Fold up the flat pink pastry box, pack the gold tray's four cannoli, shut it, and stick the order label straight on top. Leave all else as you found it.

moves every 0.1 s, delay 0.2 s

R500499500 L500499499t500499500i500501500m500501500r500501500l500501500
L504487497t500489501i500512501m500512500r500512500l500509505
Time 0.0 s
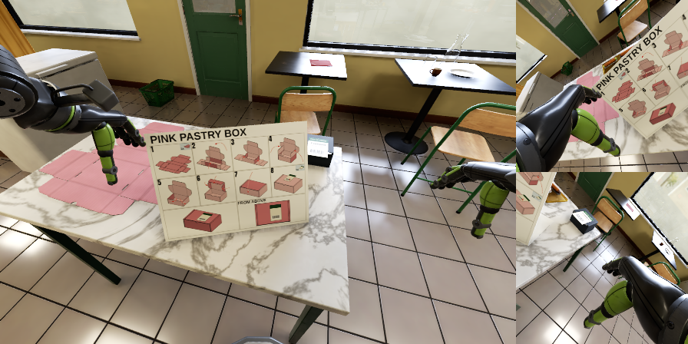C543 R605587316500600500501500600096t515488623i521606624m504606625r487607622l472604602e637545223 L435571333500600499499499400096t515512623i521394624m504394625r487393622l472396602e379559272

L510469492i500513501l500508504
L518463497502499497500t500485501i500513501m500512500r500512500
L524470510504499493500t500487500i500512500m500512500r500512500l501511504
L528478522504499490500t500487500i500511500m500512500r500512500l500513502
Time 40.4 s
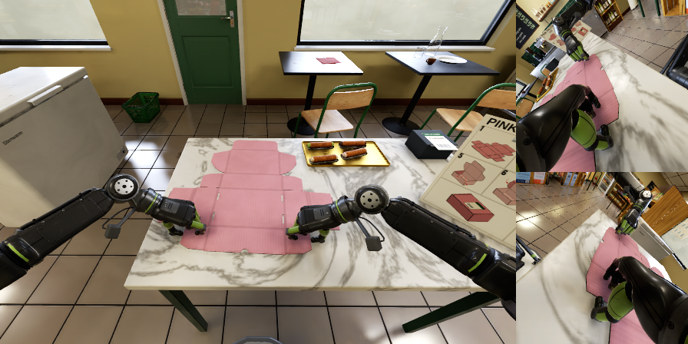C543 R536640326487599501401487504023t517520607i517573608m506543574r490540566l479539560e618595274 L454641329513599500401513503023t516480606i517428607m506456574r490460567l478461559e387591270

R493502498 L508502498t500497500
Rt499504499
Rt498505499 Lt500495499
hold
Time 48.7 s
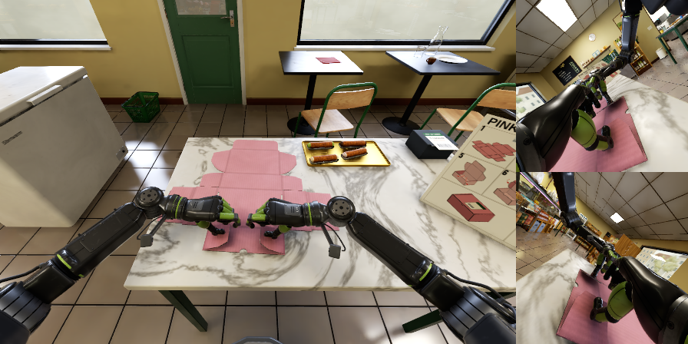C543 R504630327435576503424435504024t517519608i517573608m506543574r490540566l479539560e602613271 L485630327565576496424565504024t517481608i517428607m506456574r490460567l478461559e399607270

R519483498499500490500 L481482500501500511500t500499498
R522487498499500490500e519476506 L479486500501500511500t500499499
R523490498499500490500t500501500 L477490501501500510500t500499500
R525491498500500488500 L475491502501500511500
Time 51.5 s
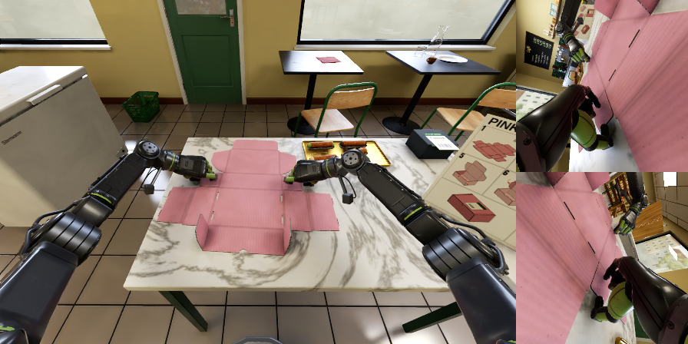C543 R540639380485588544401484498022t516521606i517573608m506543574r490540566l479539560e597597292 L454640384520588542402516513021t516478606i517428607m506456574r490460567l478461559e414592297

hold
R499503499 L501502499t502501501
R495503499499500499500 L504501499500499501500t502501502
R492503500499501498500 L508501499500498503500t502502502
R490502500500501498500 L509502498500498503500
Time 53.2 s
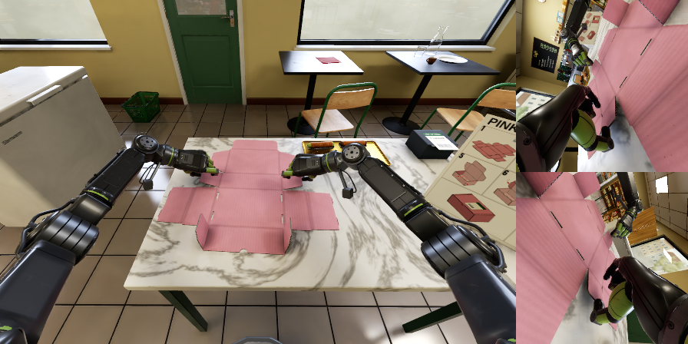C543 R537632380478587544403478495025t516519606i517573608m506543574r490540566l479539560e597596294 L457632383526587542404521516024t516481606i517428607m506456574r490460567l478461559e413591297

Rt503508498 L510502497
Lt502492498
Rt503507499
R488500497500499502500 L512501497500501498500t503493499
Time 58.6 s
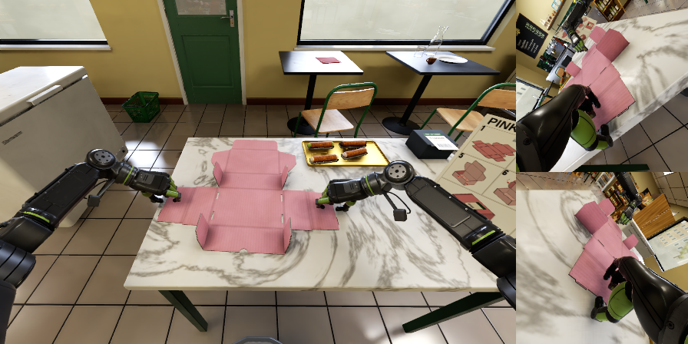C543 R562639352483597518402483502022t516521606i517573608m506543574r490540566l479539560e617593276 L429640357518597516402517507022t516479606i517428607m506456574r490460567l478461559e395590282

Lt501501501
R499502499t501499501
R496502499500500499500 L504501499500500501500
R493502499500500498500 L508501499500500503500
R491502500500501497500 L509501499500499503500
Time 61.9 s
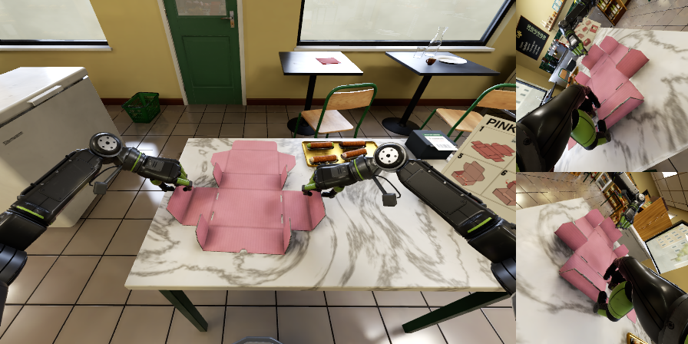C543 R552625353485597521401484501015t515528601i517573608m506543574r490540566l479539560e617588281 L439625357516597519401515507016t515473602i517428607m506456574r490460567l478461559e392587282

R512500499t502493506 L487500500498500500500t502505505
R506482499499500502500 L493482499499500498500t501504502e496491501
R497469496500499503500t500499499 L503468495500501497500t499501499e495488501
R484464493t499501498 L516464491e496490500
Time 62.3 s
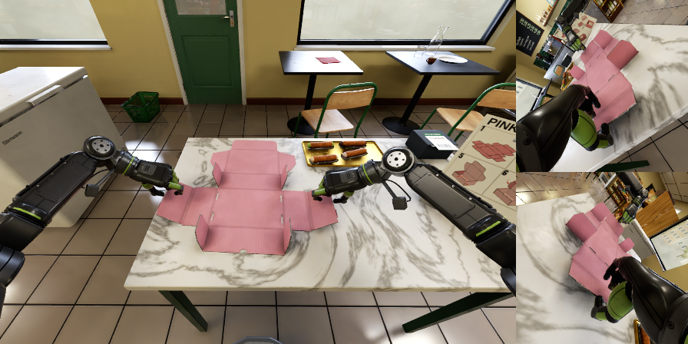C543 R558627352487597518401486502023t517520609i517573608m506543574r490540566l479539560e619587278 L433627356515597516401514507022t518479608i517428607m506456574r490460567l478461559e391585281

R474464491500500501500 L526463488500500499500e496491500
R467466489t499501499 L532466486
R472474490e496492510 L528474488500500499500
R486488494 L513488493
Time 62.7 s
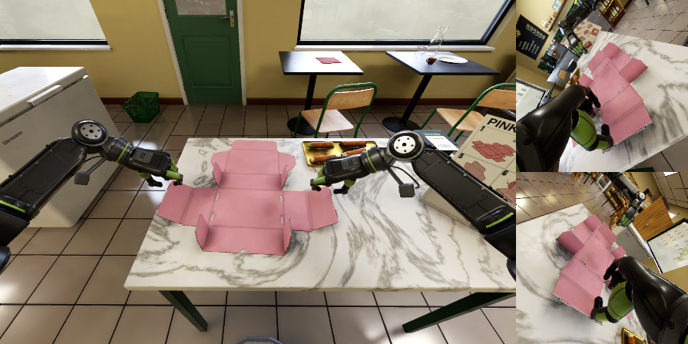C543 R550612349484597518401483502023t517520607i517573608m506543574r490540566l479539560e618583282 L441612353517597516402516507022t517479607i517428607m506456574r490460567l478461559e389581281

R497497498 L503497497
hold
hold
hold
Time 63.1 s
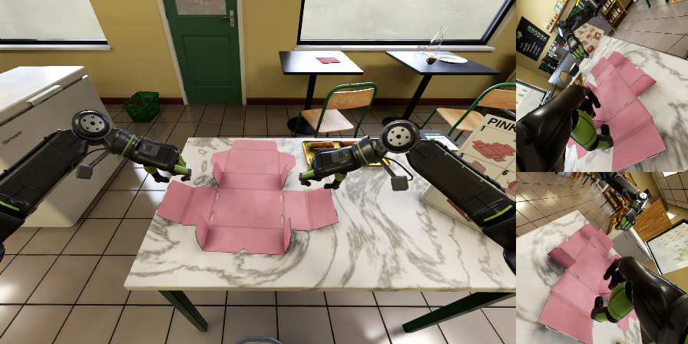C543 R544607348484597518401483502022t516521607i517573608m506543574r490540566l479539560e618582283 L446607351518597516402517507022t517479607i517428607m506456574r490460567l478461559e389580281

hold
L500500500
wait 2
L500499499
hold
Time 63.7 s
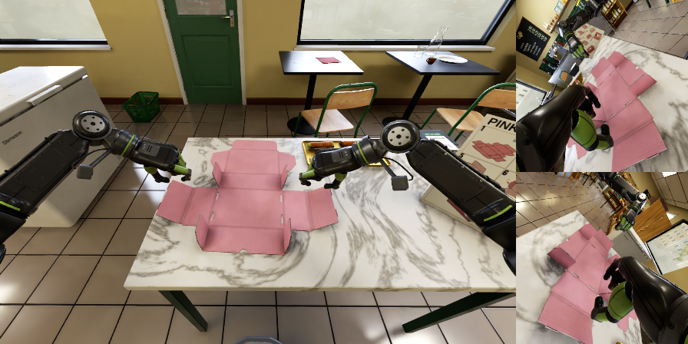C543 R544607348484597518401483501023t516521607i517573608m506543574r490540566l479539560e618582283 L446607351518597516402517507022t517479607i517428607m506456574r490460567l478461559e389580281

hold
Rt501499504i499503506
Rt502490513i498513515
Rt501478517i498525516
Rt499471512i500527509
Rt499477503
Rt498488499i501507499
hold
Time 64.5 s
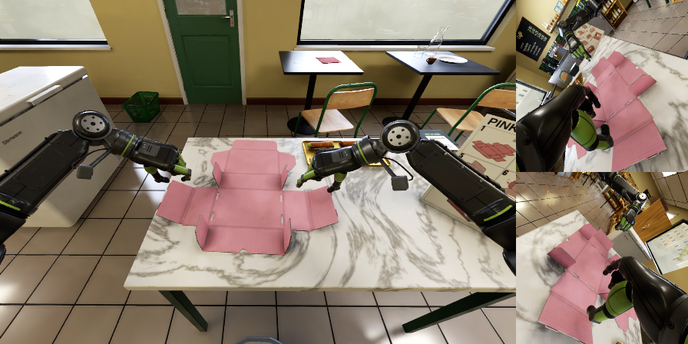C543 R544607348484597518401483501062t517495625i515602625m506543574r490540566l479539560e618582283 L446607351518597516402517507022t517479607i517428607m506456574r490460567l478461559e389580281

hold
hold
Lt500502504i500496506m500500504
Lt501510513i501486515m499498521
Lt501521517i503475517m499478542
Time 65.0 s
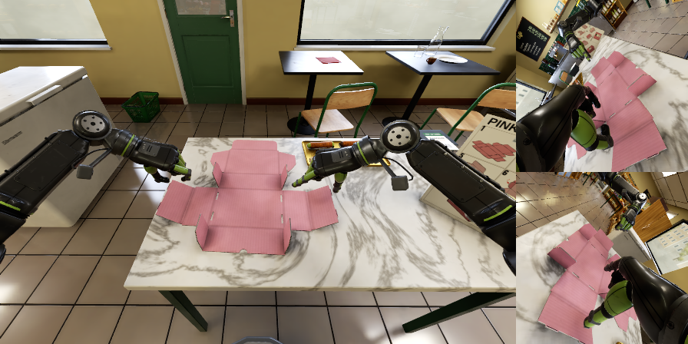C543 R544607348484597518401483501071t515488623i515605624m506543574r490540566l479539560e618582283 L446607351518597516402517507023t517480608i517427609m506457575r490460567l478461559e389580281

Lt500528511i505474509m500445544
Lt500523503i506483501m501447528
Lt498512499m501460508
Lt498505500i502497500m501482500
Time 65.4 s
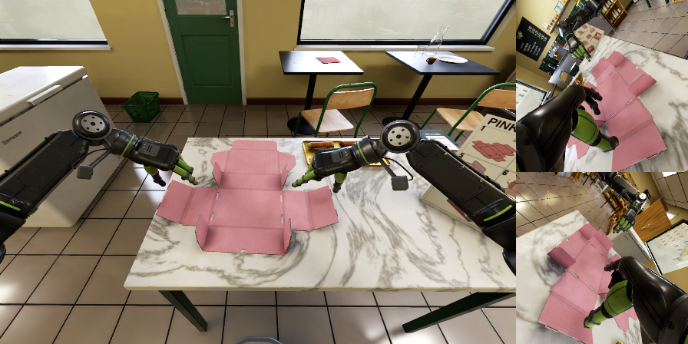C543 R544607348484597518401483501071t515488623i515605624m506543574r490540566l479539560e618582283 L446608351518597516402517507088t518507624i521397625m506411625r490460567l478461559e389580281

Lt498502500
hold
hold
R494489478503500499500t500510501i500490501 L509493499500500501500t500495501i500508501m500505500
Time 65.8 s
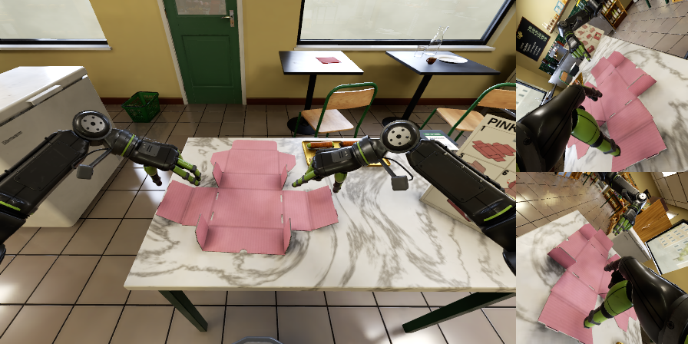C543 R544607348484597518401483501071t515488623i515605624m506543574r490540566l479539560e618582283 L446607351518597516402517507096t515513623i523394624m507394625r490460567l478461559e389580281

R487480458505500498500t500511501i500489501 L517487499499500501500
R486479455505501498500t500514501i500486501 L520484497499500501500t500495501i500507500m500505500
R487484462504501498500t500512500i500487500 L520485498t500493501i501505500m500505500
R488493473503500498500t500512500i500487500 L520488500499500501500i501505500m500505500
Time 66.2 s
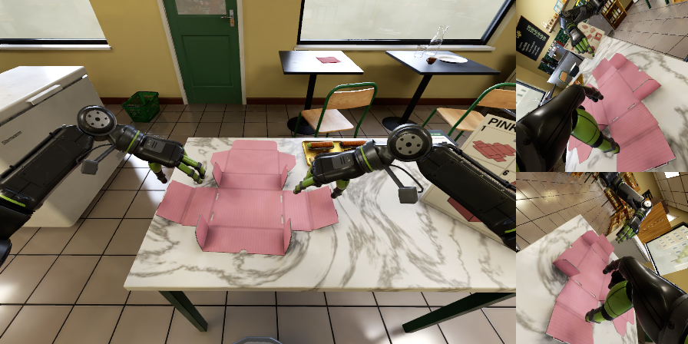C543 R540601334486596524401485501054t516499624i515593625m506543574r490540566l479539560e623579277 L452603351517597515402516507092t516508624i523403625m506399625r490460567l478461559e391579284

R490500484501500498500t500512500i500488500 L519491500t500495500i500506500m500505500
R491505491500500498500t500512500i500488500 L519493500499499501500t500496500i500506500m500505500
R491508495500501497500t500510500i500495500 L519495500499499501500t499497500i500506500m500505500
R491510496t500503500i500495500 L520497499499500501500t499496500i500506500m500505500
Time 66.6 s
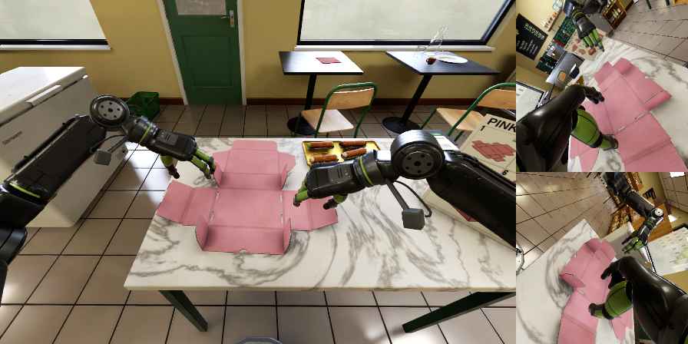C543 R535600326489596526401489501031t515514625i515577625m506543574r490540566l479539560e623579277 L460599351516598513401515506079t516501625i524410625m506405625r490460567l478461559e395578289

R491509497500500498500t500502500 L519501500t500496500i500506500m500505500
R491509497500500497500t500499500i500499500 L519505500499500500500i500505500m500505500
R491509497500501497500t500508499i500492499m500500499r500500499l500500499 L519508501t500497500i500505500m500505500
R491509496500501498500t500502500i500499500m500500499r500501500l499500500 L518510501499500500500t500496500i500505500m500505500e510503507
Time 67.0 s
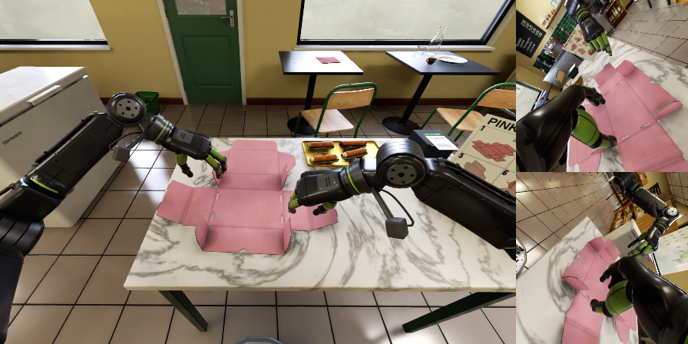C543 R531605325494596526400493502025t515519625i515573625m506543574r490540566l479539560e621581280 L469600352515598512401514506067t515496625i524417625m506411625r490460567l478461559e400579293

R491509496500501498500t500507499i500494499r500500499l500500499 L518511501499500500500i500505500m500505500e510502507
R491509497500500498500t500498500i500503500m500500501r500500501l500500501 L518512502499500500500t500496500i500505500m500505500
R492510497500500498500 L519513501499500500500t500496500i500505500m500505500
R492510497500501497500 L519513501499500500500t500496500i500505500m500505500
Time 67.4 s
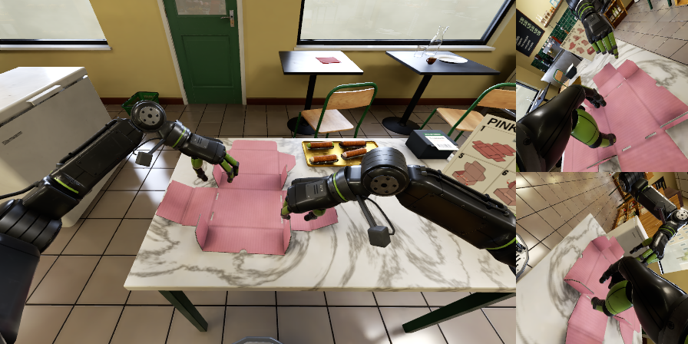C543 R527609324497597526400496503017t516524624i515569625m506543574r490540566l479539559e618583282 L477606353514598510401514506057t515492625i524423625m506417625r490460567l478461559e404581296

R492509496 L517512501499500500500t500496500i500505500m500505500
R494504497 L510507501t500495500i500505500m500505500
L503502500i500505500m500505500
R500499499 Lt500495500i500505500m500505500
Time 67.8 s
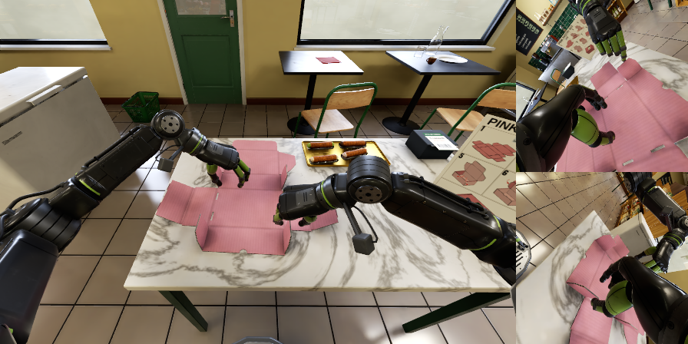C543 R524613323500597526400499504022t515521624i515572625m506543574r490540567l479539560e615585284 L484611354514599508401514506046t515488625i524429625m506423625r490460567l478461559e409583298

Lt500495500i500505500m500505500
Lt500495500i500505500m500505500
Lt500495500i500505500m500505500
R500499499500500499500 Lt500494500i500505500m500505500
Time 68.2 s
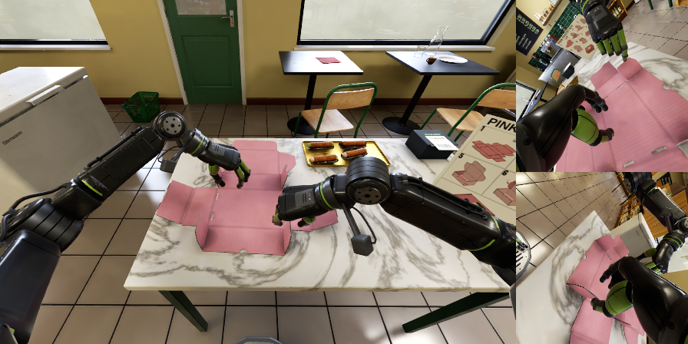C543 R524613323500597526400499504022t515521624i515572625m506543574r490540567l479539560e615585284 L484611354514599508401514506034t515482625i524435625m506430625r490460567l478461559e409584298

Lt500494500i500505500m500505500
Lt500494500i500505500m500505500
Lt500494500i500505500m500505500
Lt500494500i500505500m500505500
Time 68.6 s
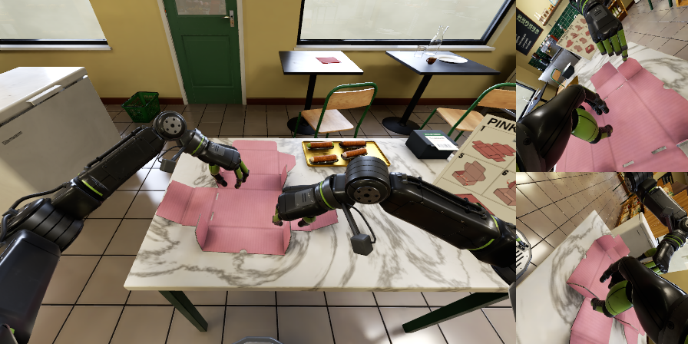C543 R524613323501597526400500504022t515521624i515572625m506543574r490540567l479539560e615585284 L484611354514599508401514506021t515475625i524442625m506436625r490460567l478461559e409584298

Lt500494500i500505500m500505500
Lt500494500i500505500m500505500
Lt500494500m500505500
Lt500494500m500505500
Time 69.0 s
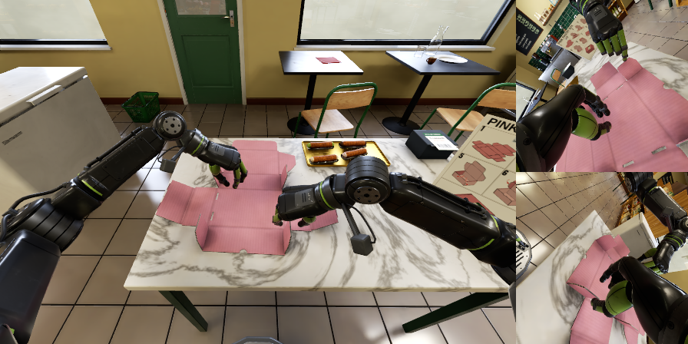C543 R524613323501597526400500504022t515521624i515572625m506543574r490540567l479539560e615585284 L484611354514599508401514506008t515468625i524447626m506442625r490460567l478461559e409584298

R500505499t500505500i500497500 L504503498t500494500m500505500
R500518499 L511511498t500494500m500504500
R500526499e502508493 L517518498m500501500
R500524500t499504500i499497500 L519520498t500492497i499504498m500504498r500500499
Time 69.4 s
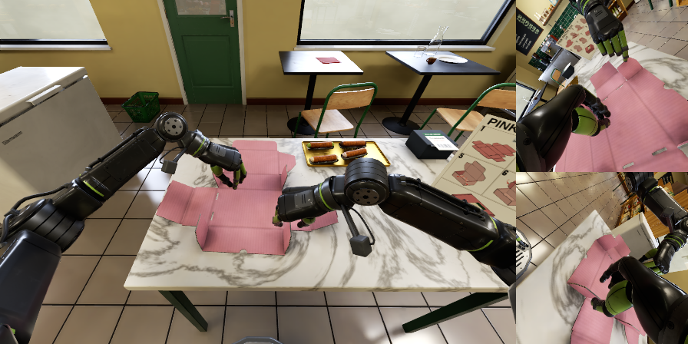C543 R524617323501597526400500504017t515524624i516570625m506543574r490540567l479539560e615587283 L486614354514599508401514506000t515461625i524449626m506448626r490460567l478461559e410585298

R500518500i499497500 L519520498t501483493i497508497m499508496r500500497l501499498
R500510498t500503500i500497500 L518520498t502479491i497510496m499510495
R499503499t500503500i500496500 L517519498t501489496i498506498m500505498r500500497l501499497
Rt500504500i500496500 L517518498t501498499i500502499m500501500r500500497
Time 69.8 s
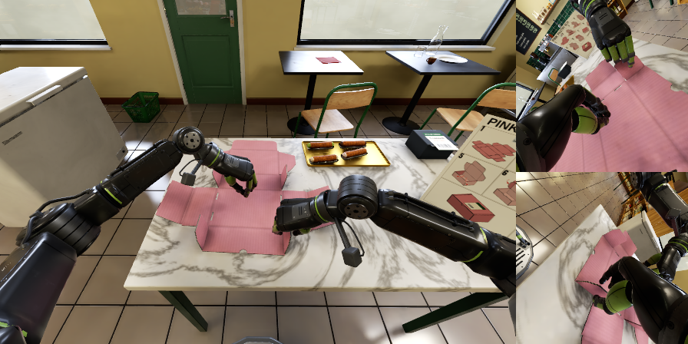C543 R524626323501597526400500504012t515528624i515567625m506543574r490540567l479539560e615589281 L494623353514599508401513506000t515457624i523450625m506451624r490460564l479460558e416589299

R499499499i500496500 L515518498t500499499i500501499m499500500r500500497l500500498
Rt500503500i500496500 L512516498m499500500r500500497l500500498
R499499499t500503500i500496500 L508514499r500499498
Rt500503500i500496500 L505513499
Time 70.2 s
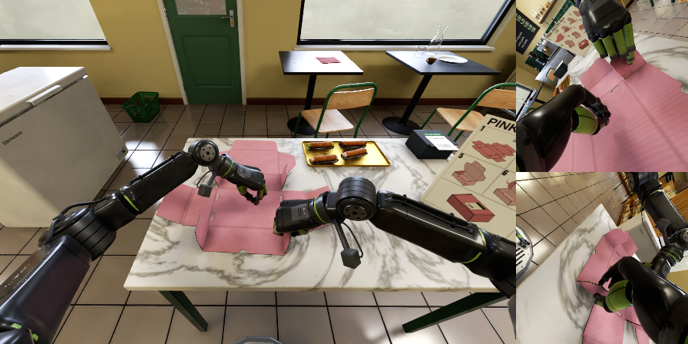C543 R524626323501597526400500504006t515532624i515563625m506543574r490540567l479539560e615590281 L501632353514599508401513506000t515458624i524450625m505450625r490460561l479460555e421593299

R499499499t500504500i501496500 L503512499t501497499
R498499499t500504500i501496500 L501511499m501501499
Rt500504500i501496500 L500508499
Rt500504500i500496500 Lt501489496i498507498m500506497r500500501l500500501
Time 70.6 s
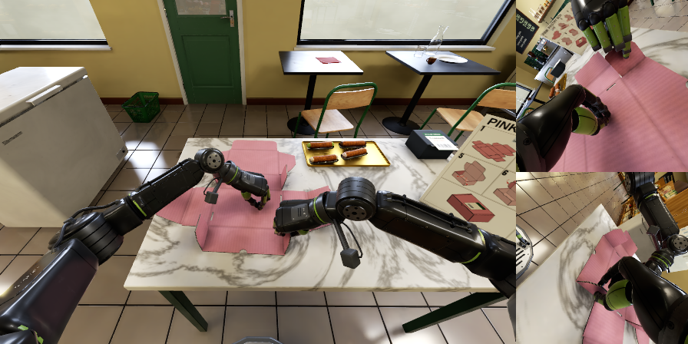C543 R524626323501597526400500504000t515536624i516558625m506543574r490540567l479539560e615590282 L503636353514599508401514505000t515458623i524449625m506450625r490459560l479460554e422596299

R500499500t500504500i500496500 Lt503479491i496512495m499511494r500499500l500499500
Rt500504500i500496500 Lt503474487i495515493m498513492r500499498l500499498
Rt500503499i500496499r500500499l500500499 Lm498512493
R500496504501500500500t502514494i503486494m500500498r500500497l500500498 Li496513494r499499497
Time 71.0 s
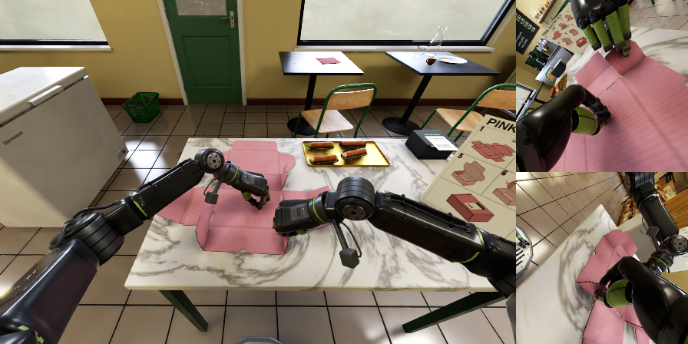C543 R524626324501597526400500504000t515539625i516555626m506543574r490540567l479539560e615590282 L503637354514599509401514505000t516456623i524451625m508451624r490459560l478459554e423596300

R499490513503501500500t503525488i505476487m500500497l501500497 Li494510496l500499498
R499488521505500500500t503528486i505473485m500500497r500500497 Lr500499498
R500491525507500500500m500500497r500500497l501501497 Lt503476488
R501497527507500500500m500500497r500500497 Lt503478490i495508496m498510494r500499499
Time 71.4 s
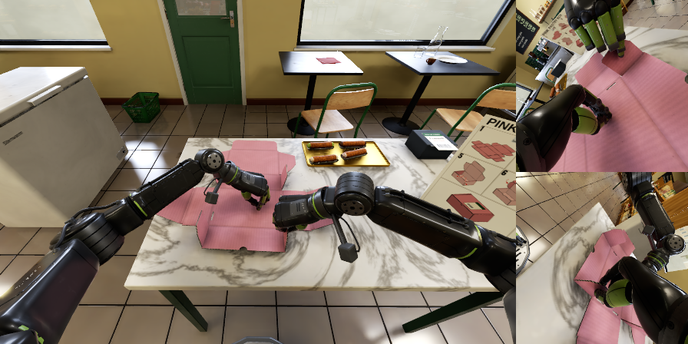C543 R523623328501596529400500504000t516541624i517552625m506543572r490540564l479539557e613589284 L503637354515599509401514505000t516455622i525454624m507451624r490458557l478458551e423596300

R501504528507500499500m500500497r500500497l500500498
R500510526507500499500m500500497r500500497l500500498 Lt503477489i495509495m499511494
R502518525507501500500 Lt504477488i496510495
R503518515m500500497r500501497l500501498 Lt505477488m501511493
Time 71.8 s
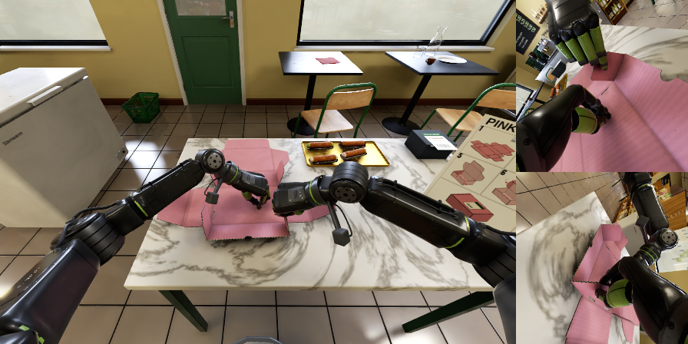C543 R523623340501592539400500504000t514542623i517552625m506544568r490540560l479540555e611589287 L503637354515599509401514505000t513453622i523453624m504452624r490457556l478458551e423596300

R503506496497500499500 Li498511494m502511493
R503500487494500498500m500500497l500501498 Li499512494
R503501491r499501499
hold
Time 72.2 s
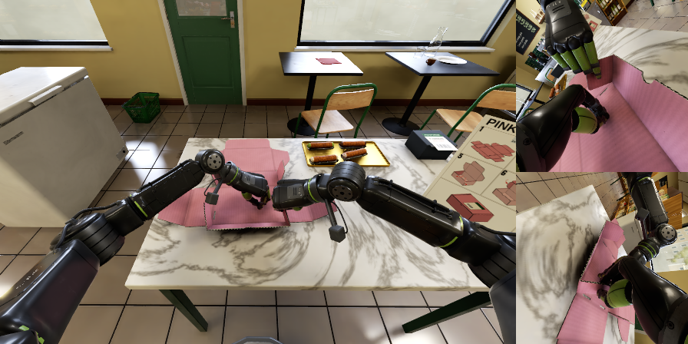C543 R523624341501592538400500504000t512542623i517552625m506544565r490541557l478541552e611590287 L503637353515599508401514506000t511453622i519452624m505449625r490457556l478458551e423596300

R502502500m500501499r500501499l500501499 Lt506480490i502510496m500512493r500499499l500500499
Lt505488494i503506498m500508496r500499498l500499498
R502502499t503515494i502485493 Lt503497498i503501500m500503499
R502501496t500501500i500498500m500499500l500499501 Lt501505500i501497501m500499500
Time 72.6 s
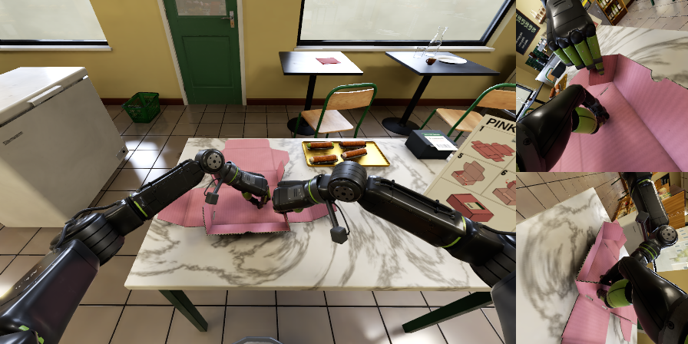C543 R523623340501593538400500505000t512542623i517553625m506545563r490542556l478542551e611590286 L503637354515599509401514505000t514452622i523453624m505450625r490456555l478458550e423596300

R502500494499500500500t500498500i500502500m500499501r499500501 Lt500504500i501497501r500501502l501501502
R502499494498500500500t501496500i501503500 Li502497501m500499500r500502504l501502504
R502499495t501491500i499509499m500500502r500499502l500500501 Lr500502504l501502504
R501498495t503481500i499518499m500500505r500498503l500500502 Li502496502m500499501r500501503
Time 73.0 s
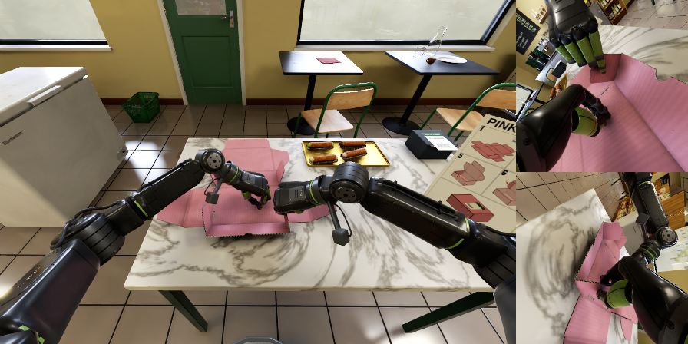C543 R524623338501593537400500505000t511539623i517555625m506544564r490542557l478541552e612589285 L503637354515599509401514505000t513456621i524453624m505449625r490457556l478458551e423596299

R500497494499500500500t502484501i498514500r500499506l501498503 Lt500502500l500501502
R500496494t502490501m500500507l501499503 Lr500500502
R500492496499500500500t501498501m500500506r500499503
R500486500m500500502r500500502l500500502
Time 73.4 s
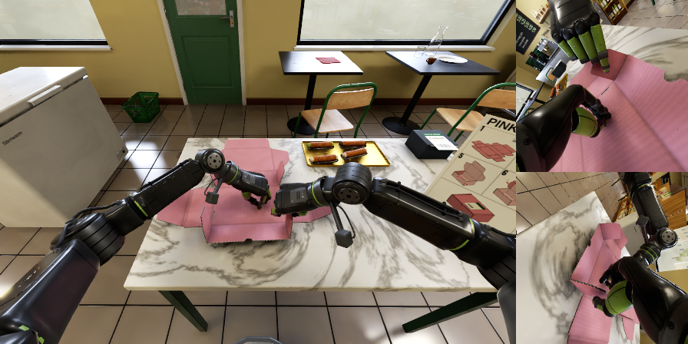C543 R524622336501594535400500505020t514522624i515571625m506544569r490540562l478540555e613589284 L503637354515599509401514505000t513457621i524453625m505448626r490458560l478460554e423596299

R500480505m500500502r500500502 Lm500501500l501500500
R500476513r500500502l500500502
R500478523r500500502
R501485535l501500502
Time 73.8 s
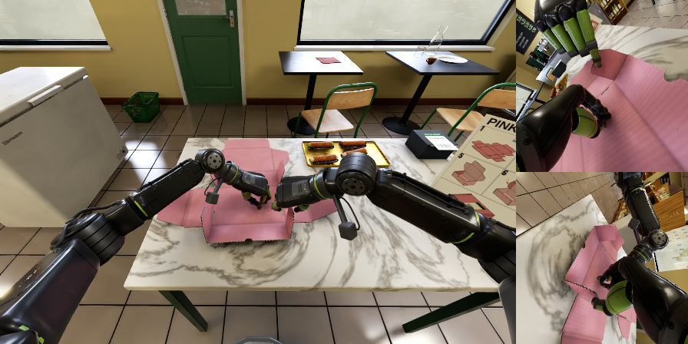C543 R525615338501594535400500505020t515523625i515571625m507543573r490540565l478540557e612585287 L503637354515599509401514505000t513458621i524453625m505448626r490458561l479460555e423596299

R502493543
R502498547 Lm500501499
R502500548l500499501
R502503548502500500500 Lm501502499
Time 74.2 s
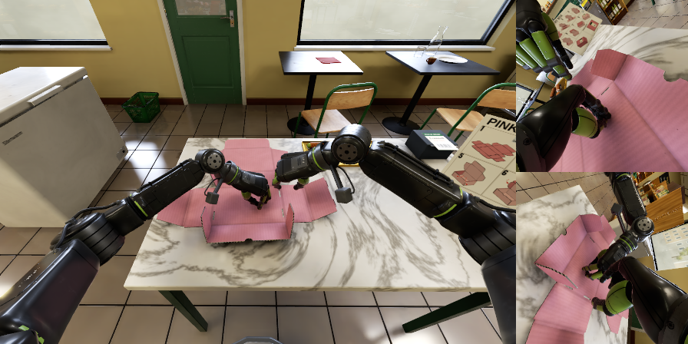C543 R526611357501594534400500505020t515523625i515571625m507543574r490540566l479540559e604583295 L503637354515599509401514505000t513458621i524453625m505448626r490458561l479460555e423596299

R503506548503500499500
R504508548503500499500
R503508538503500500500 Li501496501
R501504518
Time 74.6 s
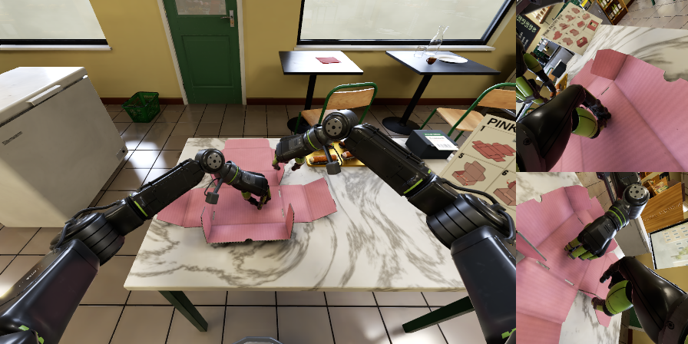C543 R527614378502593536400500504020t515523625i515571625m507543574r490540566l478539560e592581303 L503637353515599509401514505000t513458621i524453625m506449625r490458561l479460555e423596299

hold
hold
hold
R497511506500497500500t500506500i500496501 L498507497
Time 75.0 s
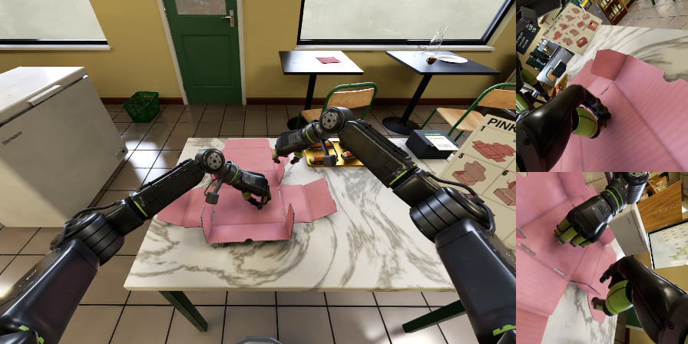C543 R527615383501593538400500504020t515523625i515571625m507543574r490540566l478539560e589581304 L503637353515599509401514505000t513458621i523453624m506449625r490458561l479460555e423596299

R494522513500494500500
R493524513500494500500i500495500 L498508497t501499500
R494518510500495500500t500505500i500493500
R496511506501497500500t500504500i500493500
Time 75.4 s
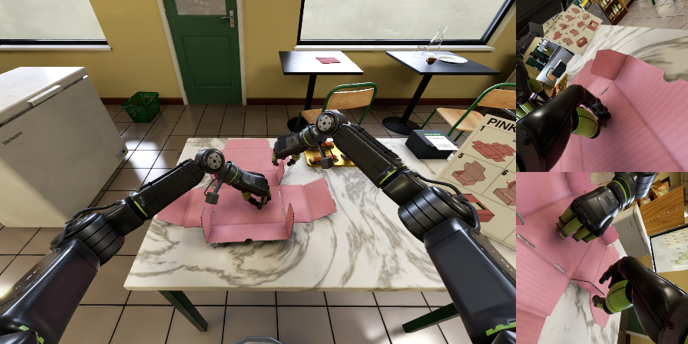C543 R526621387499593537400500499013t515528625i515568626m507543574r490540566l478539560e585582306 L503637353515599509401514505000t513458621i523453624m506449625r490458561l479460555e423596299

R498505503501498500500t500504500i500494500
R499501501t500505500i501493500 L498509497
Rt500505500i501493500
R499499499t500505500i501493500
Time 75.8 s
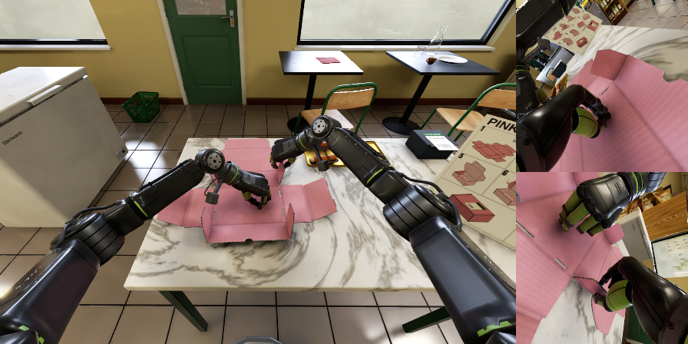C543 R524626389498593537400500494004t515533625i515560626m507543574r490540566l478539560e578583307 L503637353515598509401515505000t513458621i523453624m506449626r490458561l479460555e423596299

Rt500505500i501493499 L498510497
Rt500505500
R499499499t500502499
Rt501512495i502487495m500500499r500500499l501500499
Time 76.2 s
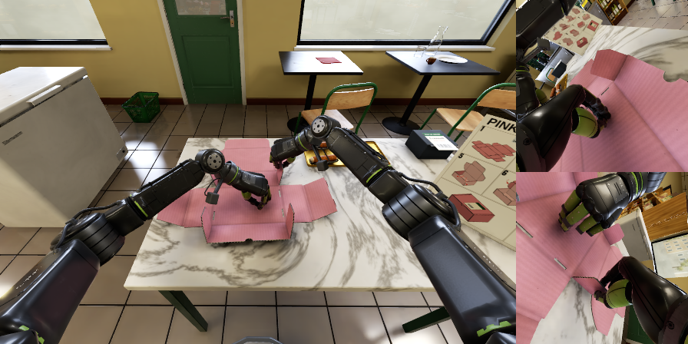C543 R524626389498593538400500494000t515537625i516553626m507543574r490540566l478539560e578583308 L504637354515598509401515505000t513458621i523453624m506449626r490458561l479460555e423596299

Rt503522490i505477489m500500497r500500497l501500497 L498511497
Rt504529486i506470484
Rm500500497r500500497l501500497
Rm500500497r500500497l501501497
Rm500500497
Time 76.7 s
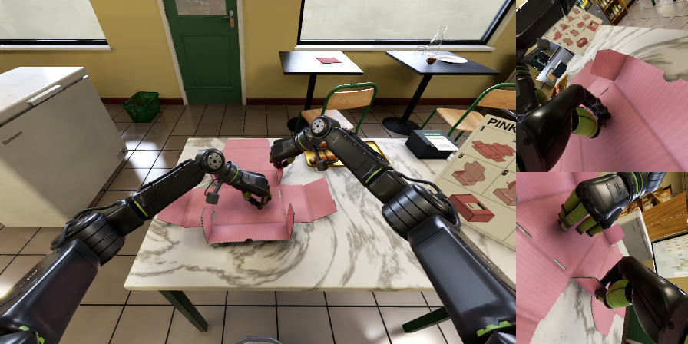C543 R524626389498593538400500494000t515539624i517551625m507543571r490540563l479539557e578583308 L504637353515598508401515505000t513458621i523453624m506449625r490458561l479460555e423596299

R500498498m500500497r500500497l500500498
R498491489504500500500m500500497r500501497l500500498e518501495
R498485479508500500500 Le498501499
R499487472510500500500m500500497r500501498l500501498
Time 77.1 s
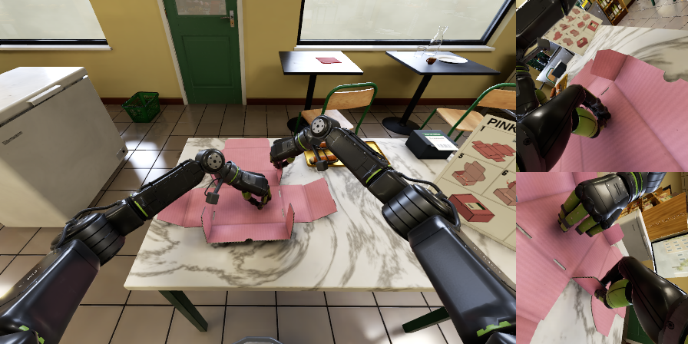C543 R524626389497593538400500494000t515539624i517551625m507544568r490540561l479540554e578583308 L504637353515598508401515505000t513458621i523453624m506449625r490458561l479460555e423596299

R500491468511500501500 Li502496502
R500498466510500501500m500501498r500501498 L497511498500500501500
R500506466509499501500
R500514468509499501500m500501499r500501499l500501499 L497511498
